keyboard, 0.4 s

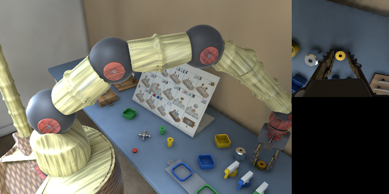R 468 780 623, 0 100 -1, 80 0 -60, 45. Base. Camera 809, 0 59 81, 100 0 0

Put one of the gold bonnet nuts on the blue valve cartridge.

> x19
